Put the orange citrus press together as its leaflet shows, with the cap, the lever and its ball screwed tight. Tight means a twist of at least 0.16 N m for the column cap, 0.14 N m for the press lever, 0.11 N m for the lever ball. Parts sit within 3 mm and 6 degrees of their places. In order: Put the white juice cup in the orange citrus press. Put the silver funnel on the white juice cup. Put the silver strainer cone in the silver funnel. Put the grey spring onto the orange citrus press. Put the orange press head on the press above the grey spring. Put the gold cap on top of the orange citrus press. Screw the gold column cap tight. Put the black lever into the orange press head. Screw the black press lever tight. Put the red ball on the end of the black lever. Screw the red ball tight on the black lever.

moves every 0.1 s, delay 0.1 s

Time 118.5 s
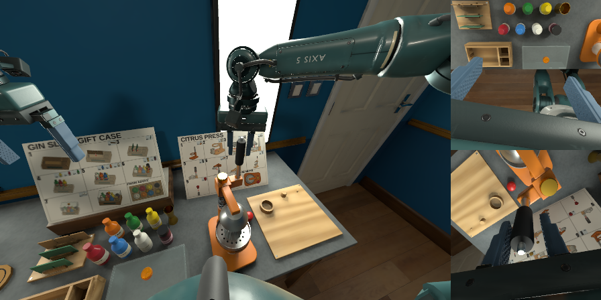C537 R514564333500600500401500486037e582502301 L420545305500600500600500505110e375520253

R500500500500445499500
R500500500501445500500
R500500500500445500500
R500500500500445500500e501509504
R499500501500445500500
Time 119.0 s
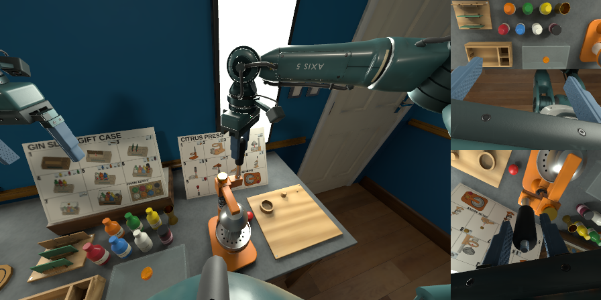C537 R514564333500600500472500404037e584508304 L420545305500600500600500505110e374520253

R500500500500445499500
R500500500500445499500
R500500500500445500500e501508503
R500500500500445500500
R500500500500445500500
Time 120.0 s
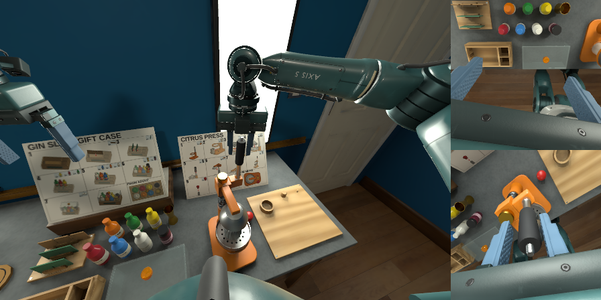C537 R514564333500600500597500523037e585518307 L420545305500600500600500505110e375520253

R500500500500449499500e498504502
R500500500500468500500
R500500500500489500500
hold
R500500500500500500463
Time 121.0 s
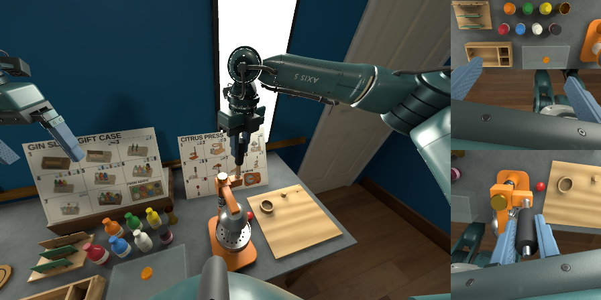C537 R514564333500600500582500557024e585520308 L420545305500600500600500505110e374520253

R500500500500544500500
R500500500500554500500
R500500500500555500500e499490497
R500500500500555500500
R500501500500555500500
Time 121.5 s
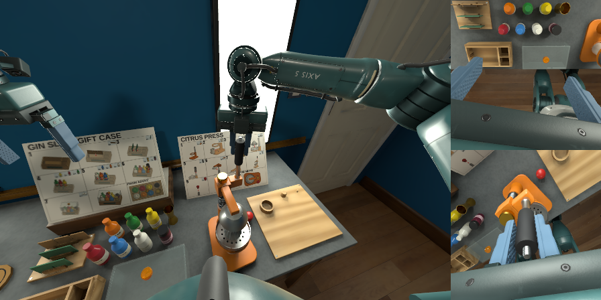C537 R514564333500600499590500457024e584516307 L420545305500600500600500505110e375520253

R499501500500555500500
R499501500501556500500
R499501500501555500500e499488496
R499501500500555500500
R499501500500555500500
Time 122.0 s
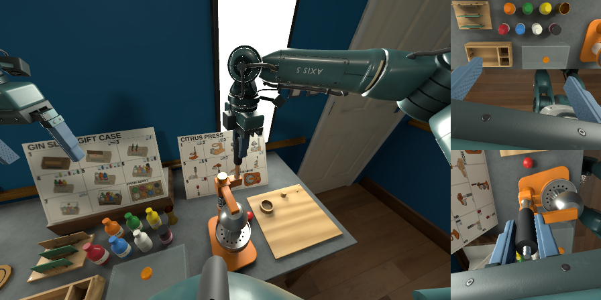C537 R514564333499600500519500402024e584511305 L420545305500600500600500505110e374520253

R499501500500555500500
R499501500500555500500e497488496
R499500500500555499500
R499500501500555499500
R500500501500555500500
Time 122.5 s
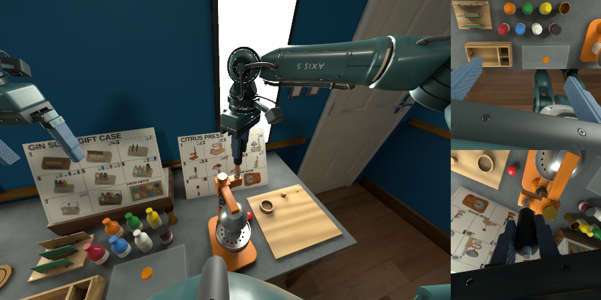C537 R514565333500600500418499443024e583506303 L420545305500600500600500505110e374520253

R500500501500555500500
R500500501500556500500e494485493
R500500500500556499500
R500500500500555499500
R500500501500555500500
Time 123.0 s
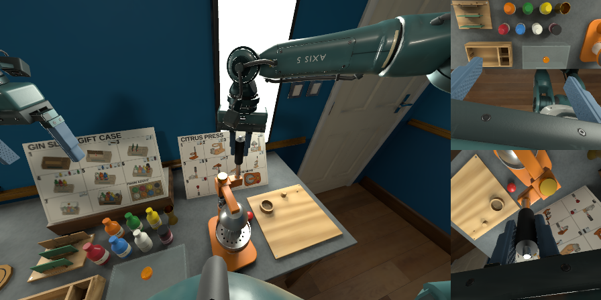C537 R514564333500600500405500532025e581499300 L420545305500600500600500505110e375520253

R500500502500556500500
R499499501500556500500
R499499501501552500500
R499500501501533501500e495489493
R498500501501513501500
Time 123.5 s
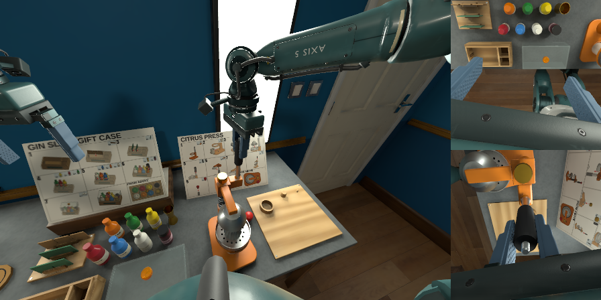C537 R515564333501600500467501594025e578493296 L420545305500600500600500505110e374520253

hold
hold
R498500502501523501500
R498500501501542501500
R498500501501532501500
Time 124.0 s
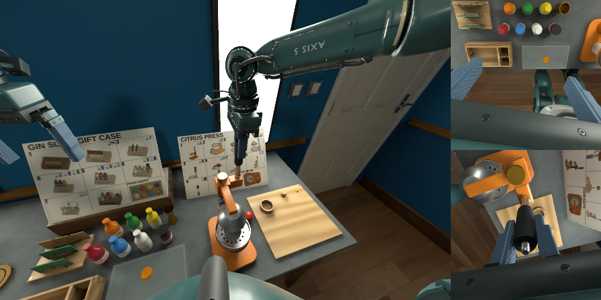C537 R515564333501600499498501600024e576490295 L420545305500600500600500505110e374520253

hold
hold
hold
R499500502501501501515
R499500502501501501512
hold
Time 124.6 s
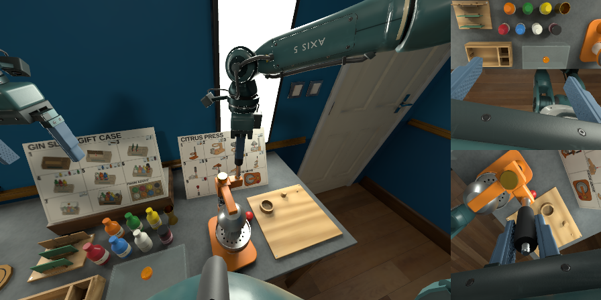C537 R514564333500600500509500600037e576489294 L420545305500600500600500505110e375520253

R500500500
hold
hold
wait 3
R500501500
hold
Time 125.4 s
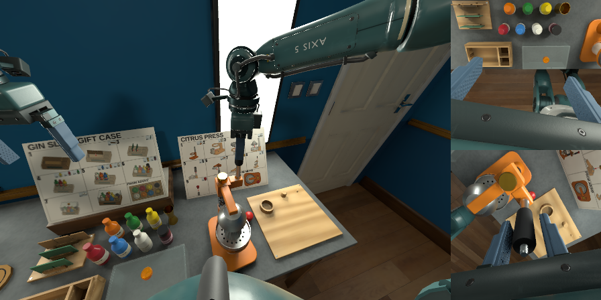C537 R514564333500600500509500600036e576489294 L420545305500600500600500505110e375520253

hold
hold
R500488500
R500475500
R500466499
R500465500500499500500
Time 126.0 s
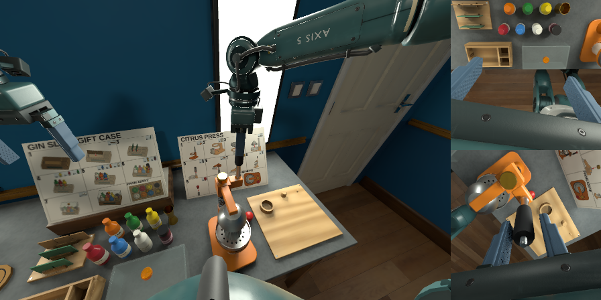C537 R514555333500600500509500600036e576487292 L420545305500600500600500505110e375520253

R504473503500497500500
R509484505500495500517
R518499510500494501500
R524512514500492502500
R529524517499489502500
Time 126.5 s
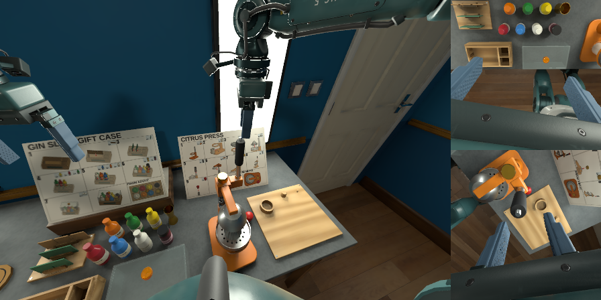C537 R520549336498600500501500600053e582488291 L420545305500600500600500505110e375520253

R531530518500488503500
R528535516500488503500
R523539513500488502500
R517544508500487502500
R512547504499487502500
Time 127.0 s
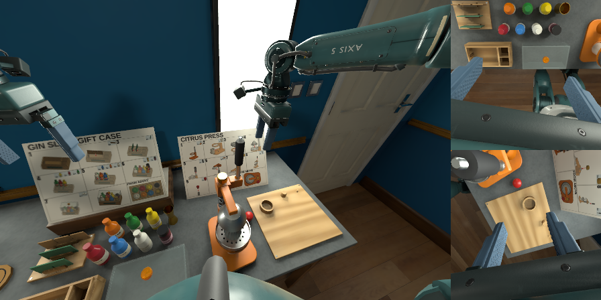C537 R535570344493600498476500597053e593500295 L420545305500600500600500505110e374520253

R508551501499487503500e507523510
R504553498499486503500
R499554495499486503500
R496554493499486502500e503535513
R494554492499486502500e501537513
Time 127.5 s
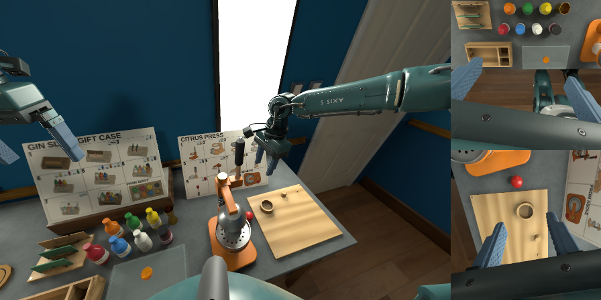C537 R536599343489599493451501587053e596516302 L420545305500600500600500505110e375520253

R493553491499487503500e496533512
R492553491499486503500
R493553490499486502500
R493552491498487502500
R493548491498488502500
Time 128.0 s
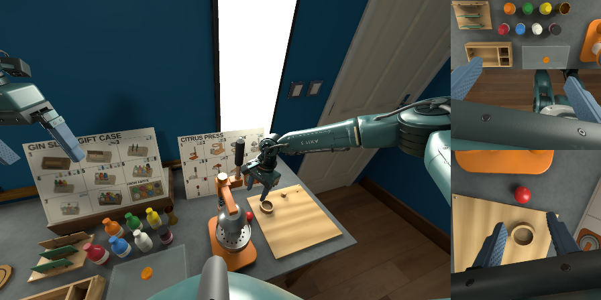C537 R533626338487598488432500573053e592534308 L420545305500600500600500505110e375520253

R495539493499490502500
R496530495499492501500
R498516497
R499505499500499500500
hold
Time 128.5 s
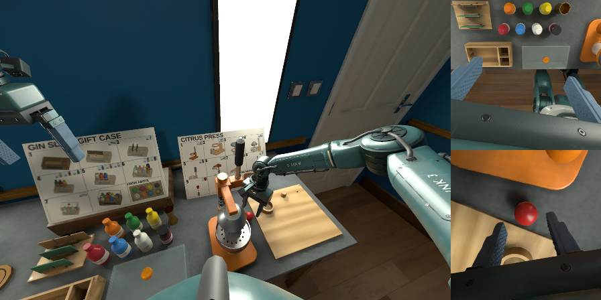C537 R530642335487598483422501563053e588544309 L420545305500600500600500505110e375520252

hold
R499507499
R498515497
R498520496
R498520497
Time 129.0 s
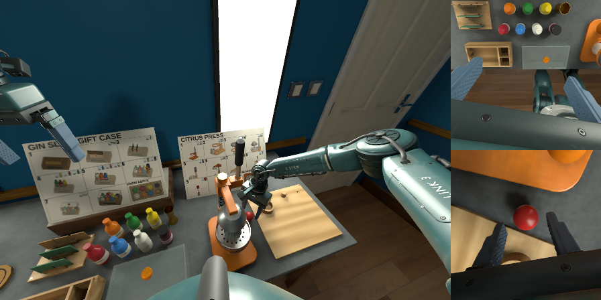C537 R530649334487598483422501563053e586547310 L420545305500600500600500505110e374520253

R498517497
R498512498
R499507499
hold
hold
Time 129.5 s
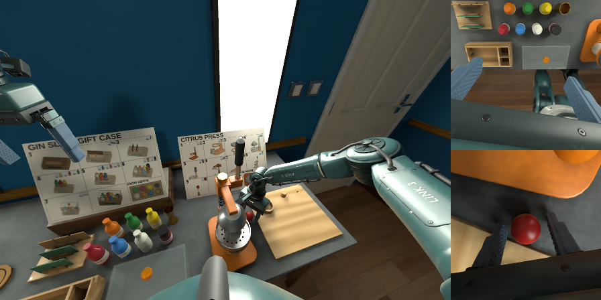C537 R529653333487598484422500563053e584551310 L420545305500600500600500505110e374520253

R500500500500500500460
R500500500500500500460
R500500500500500500460
R500500500500500500460
R500499500500500500464
hold
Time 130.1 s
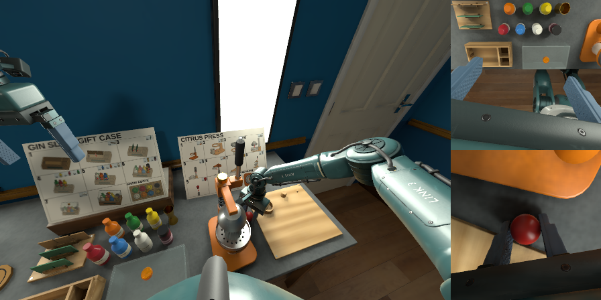C537 R529653333487598484422500563035e584551310 L420545305500600500600500505110e374520253

R500500500
hold
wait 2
R501488502
R503475504
R505463506
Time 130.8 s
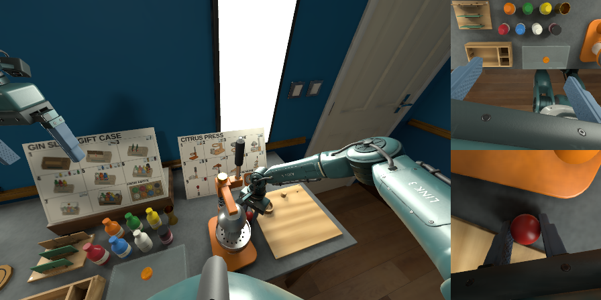C537 R529650334487598484422500563034e586548310 L420545305500600500600500505110e374520252

R506455507e512470498
R506450508
R507449508
R507448508
R507447508
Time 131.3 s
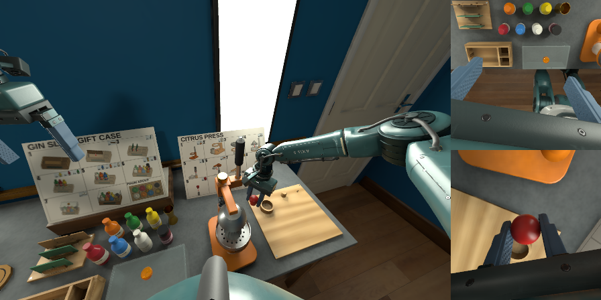C537 R533621338487598484422500563034e593531307 L420545305500600500600500505110e375520253

R507447508
R507448509500499500500
R506448509500498500500
R505450508500495500500e500478494
R505460506500477500500e493483499
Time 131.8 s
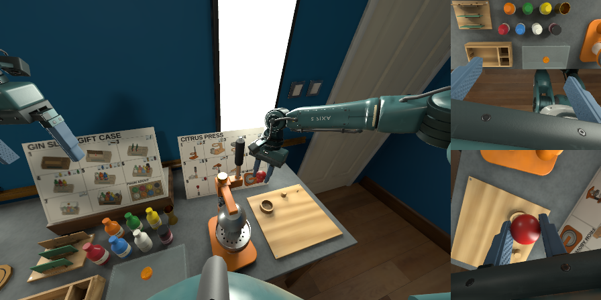C537 R537592343488598484420500560034e597519302 L420545305500600500600500505110e374520253

R503471505500458500500
R503475505499450499500
R503476504500449499500
R502476505500449500500
R501476506500449500500
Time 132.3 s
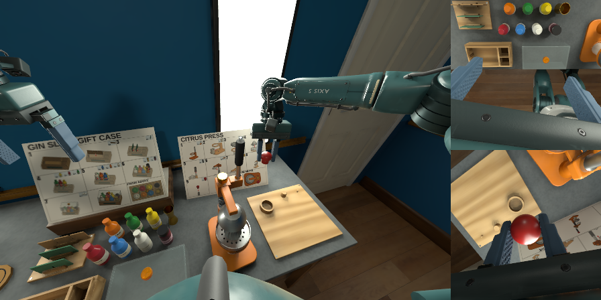C537 R539579345503598480401500485034e590516304 L420545305500600500600500505110e375520253

R499477507500449499500
R497477507500449499500e488489500
R495477508500449500500e489489500
R492478508500449500500e491491499
R488481508500449500500e491493500
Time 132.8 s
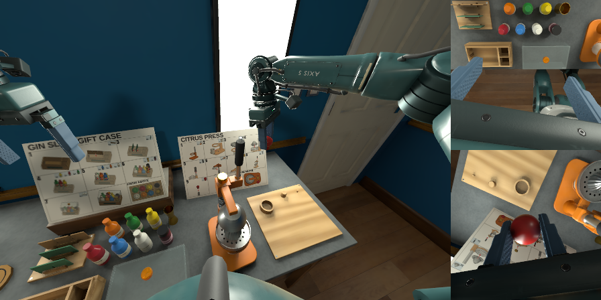C537 R537566349519598491456500410034e583511305 L420545305500600500600500505110e375520253

R485482507500448500500e492493499
R483482504500449500500
R482482501500449500500
R483483497500449500500
R483484493500449500500
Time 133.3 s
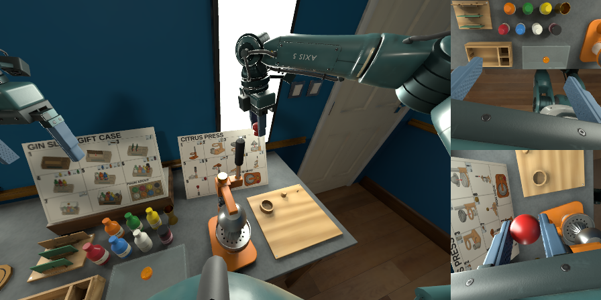C537 R528556352518598510550500413034e582508304 L420545305500600500600500505110e375520253

R483484490500449499500
R483485488500449499500e508497496
R483486486500449500500e509498496
R484487484499449500500e508501498
R484488483499449500500
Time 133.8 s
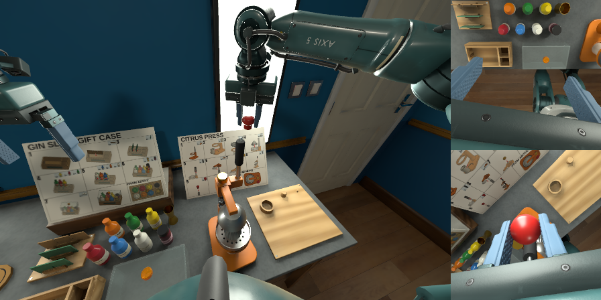C537 R519548345502598521600500492034e586507303 L420545305500600500600500505110e375520253

R484490483500449500500
R484493483500451499500
R486496484500457499500
R492498490500474500500
R498500497500491500500
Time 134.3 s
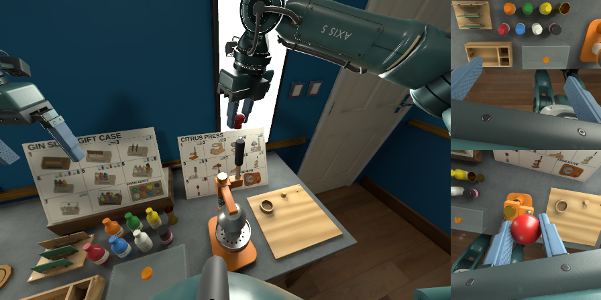C537 R511543337485598515571500571034e587511304 L420545305500600500600500505110e375520253

hold
R500500501500500500500
hold
R501500499
R505504494
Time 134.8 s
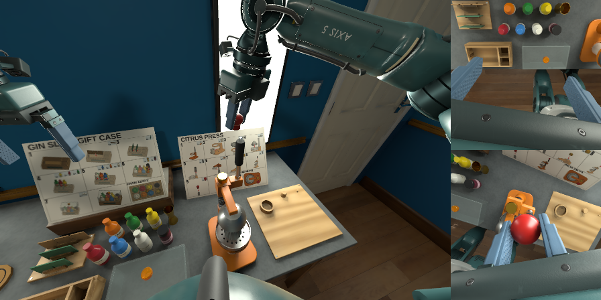C537 R511544336485598514568500573034e587511304 L420545305500600500600500505110e375520253

R509508490
R508510492
R505509495e507503498
R502509498e504502499
R500508499e501501500
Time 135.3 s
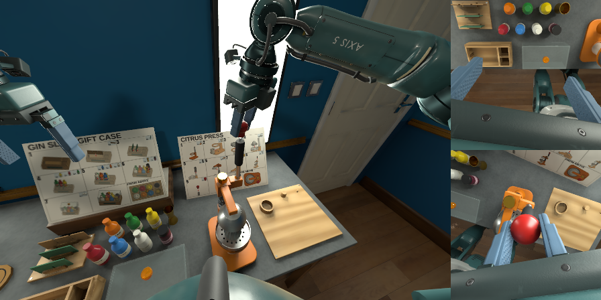C537 R514548333485598514568500573034e592513303 L420545305500600500600500505110e374520253

R500507500
R500506500
R500504500
hold
hold
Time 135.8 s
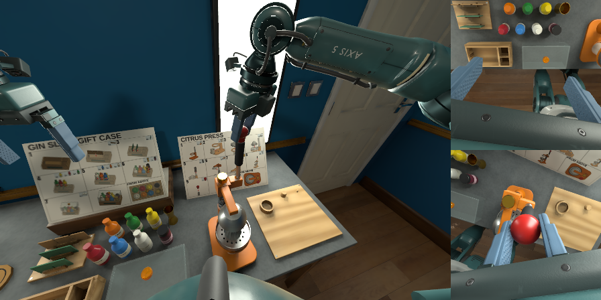C537 R514550333485598514568500573034e592514303 L420545305500600500600500505110e374520253

R500503501500523500500
R500503501500546500500
R500503501500554500500e486482498
R500503501500555500500
R501503500500556500500
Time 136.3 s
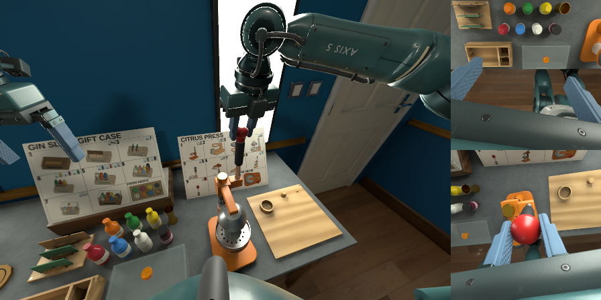C537 R514550333496598520598500518034e587507302 L420545305500600500600500505110e374520253

R501503500500555500500
R500503500500555500500
R500503500500555500500e480488499
R500503499500556500500
R500503499500555500500
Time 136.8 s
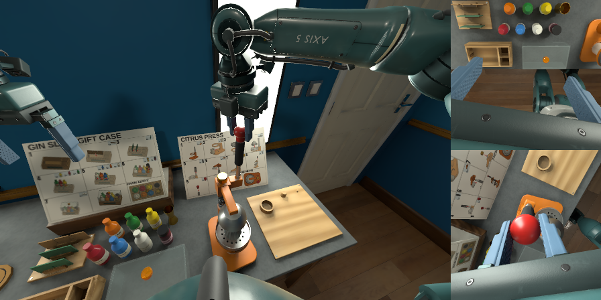C537 R515550333517598512557500418034e577501302 L420545305500600500600500505110e375520253

R500503499500555500500
R500503499500556500500e489495499
R500503499500556500500
R499503499500555500500
R499503499500555500500
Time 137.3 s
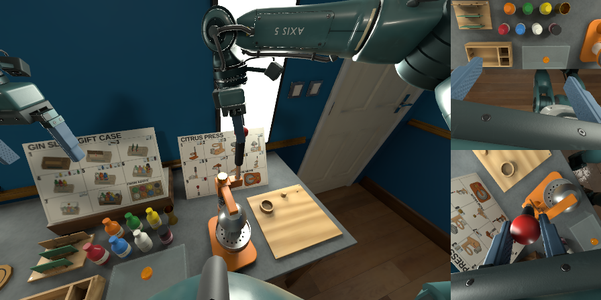C537 R515550332519598493467500406034e571499302 L420545305500600500600500505110e374520253

R499503499500555500500e502495496
R499503500500556500500
R498503500500556500500
R498503500500555500500
R498503500500555500500
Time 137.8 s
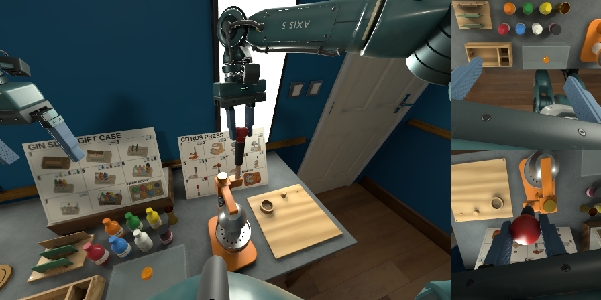C537 R514550332502598479400500490034e575496300 L420545305500600500600500505110e374520253

R498503500500555500500e513487488
R499503500500556500500
R499503501500556500500
R499503501500555500500
R499503501500555499500
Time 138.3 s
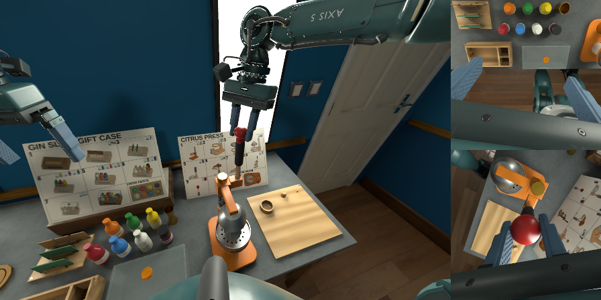C537 R514551332484598486433500574034e582489292 L420545305500600500600500505110e374520253

R499503501500552499500e505486484
R499503501500533500500
hold
hold
hold
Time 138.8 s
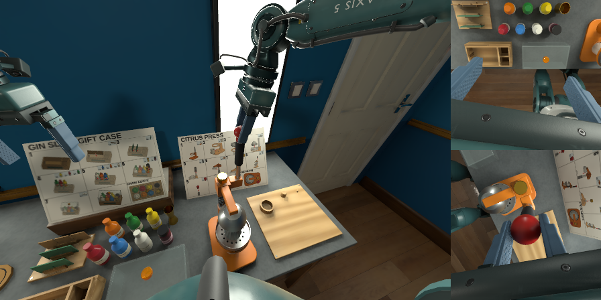C537 R514551333479598497486500599034e583485287 L420545305500600500600500505110e374520253

R499503500500500499514
hold
R500502500500500500500
R500500500
R500499500500497500500
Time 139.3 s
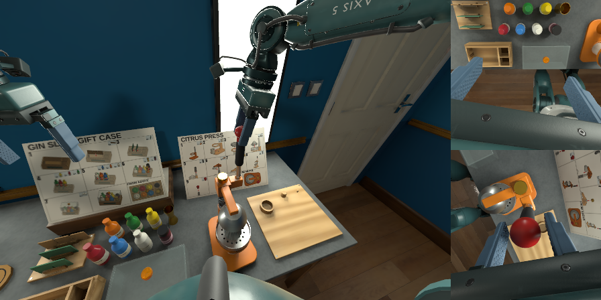C537 R514551332479598497486500599048e583485287 L420545305500600500600500505110e375520253

R500500499500479499500
R500500499501459498500
R501501500501450498500
R501501500501449498500
R501500500502449498500
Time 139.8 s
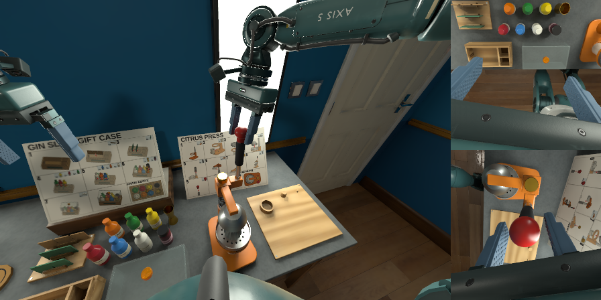C537 R514551332490598486419500559048e581492295 L420545305500600500600500505110e374520253

R500500500503449499500
R500500500502448499500e490507508
R501500500502448499500
R501500500502449500500
R501500500502449501500
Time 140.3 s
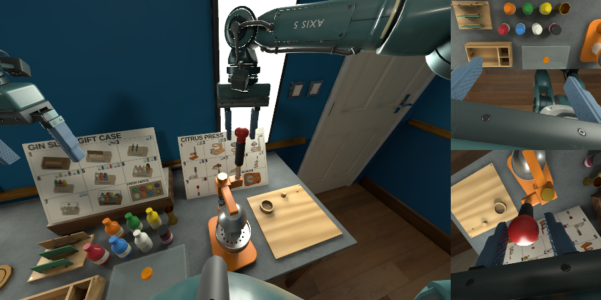C537 R514551332504599487406500466048e577497300 L420545305500600500600500505110e375520253

R501501500502448501500
R500500501502449501500e501505502
R500500501502449502500
R500500500501449502500
R500500500501449502500
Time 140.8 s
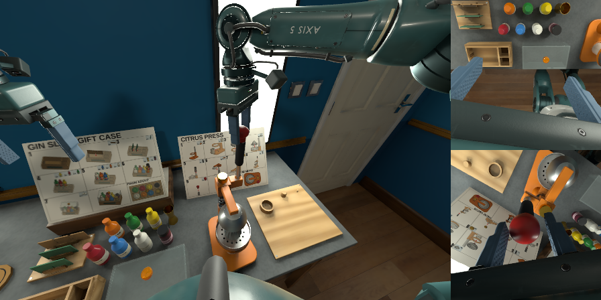C537 R514551332508600497466500406048e578501302 L420545305500600500600500505110e375520253

R500500501500449502500e507507502
R500500501500449502500
R499500500499449502500
R500501500499449501500
R500501500499449501500
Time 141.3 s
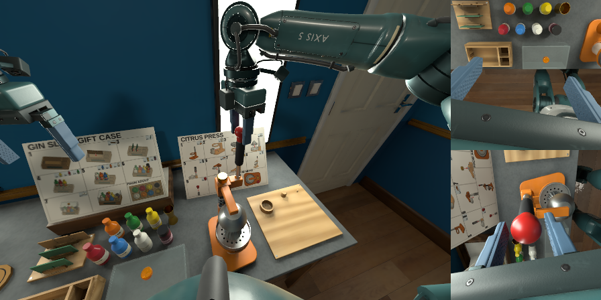C537 R514551333504600503566500425048e581506304 L420545305500600500600500505110e375520253

R500500500498448501500e505509503
R500500500497448501500
R500500500497449500500
R500500500498453500460
R500500500499470500460
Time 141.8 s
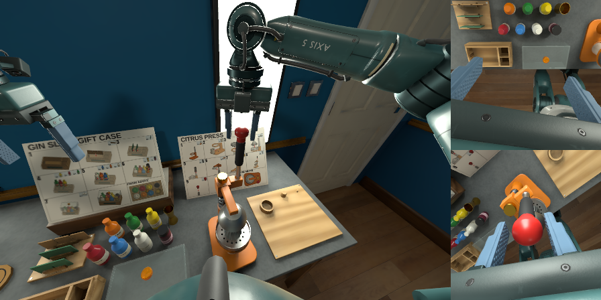C537 R514551333500600500600500506044e583512306 L420545305500600500600500505110e375520253

R500500500499489500460
R500500500500499500460
hold
hold
R499500500500504500500
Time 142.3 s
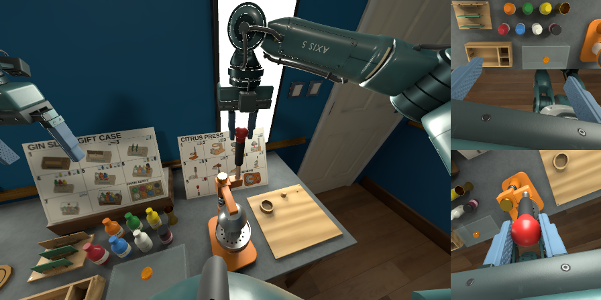C537 R514551333500600500600500509034e583513306 L420545305500600500600500505110e374520253

R499500500500523500500e500493497
R500500500500544500500
R500500500500553501500
R500500500500555501500
R499500500500556501500e500489495
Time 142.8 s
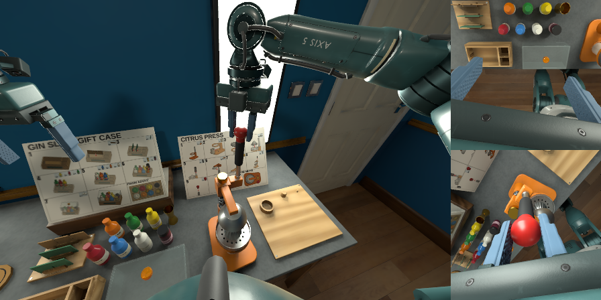C537 R514551333500600500572500431034e583509304 L420545305500600500600500505110e374520253

R499500500500555500500
R499500500501555500500
R500500500501555501500
R500500500501556501500e500487493
R499500500500556500500
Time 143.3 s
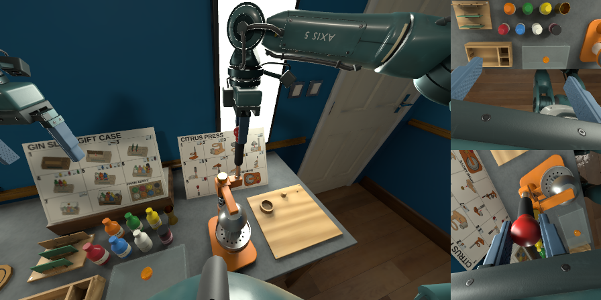C537 R514551332500600500486500401034e583503301 L420545305500600500600500505110e374520253

R499500500500555500500
R500500500501555500500
R500500500501555500500e497486492
R500500500500555500500
R500500501500555500500
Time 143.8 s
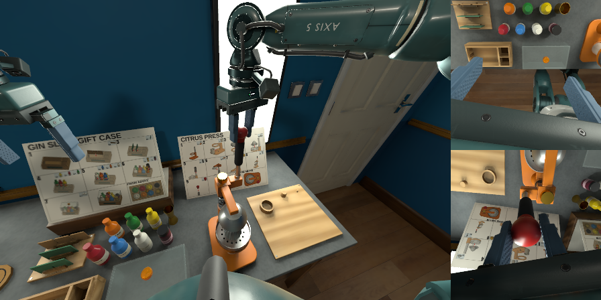C537 R514551332499600500404499472034e581496298 L420545305500600500600500505110e375520253

R500500501500555500500
R500500500500555499500e493485490
R500500500500556499500
R500500500500555499500
R500500500500555499500
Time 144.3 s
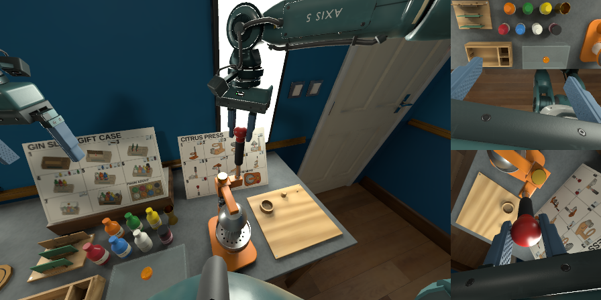C537 R514551333500600500421500561034e578489293 L420545305500600500600500505110e375520253

R501500500500556500500
R501500499500552500500e490485488
R500500499500532499500
hold
hold
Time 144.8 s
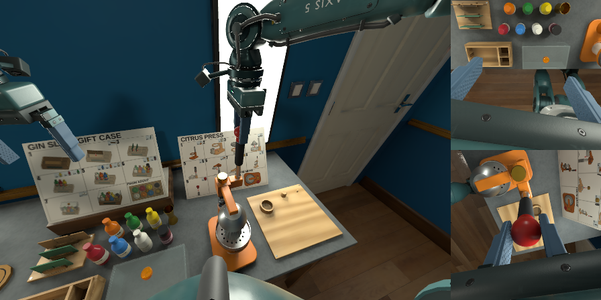C537 R514551332500600500479500598034e575484289 L420545305500600500600500505110e375520253

hold
R501500500500500500514
hold
hold
hold
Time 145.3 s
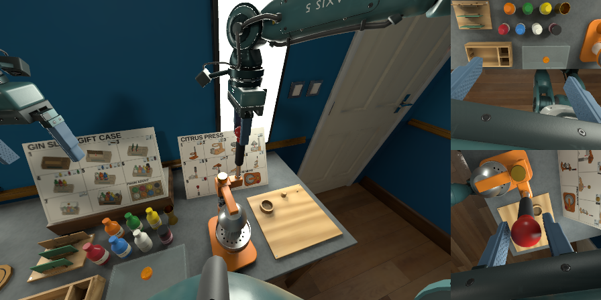C537 R514551332500600500479500598048e575484289 L420545305500600500600500505110e375520253

R500500500500487500500
R500500500500465500500
R500500501500451499500
R500500501500446499500
R500500500500444500500
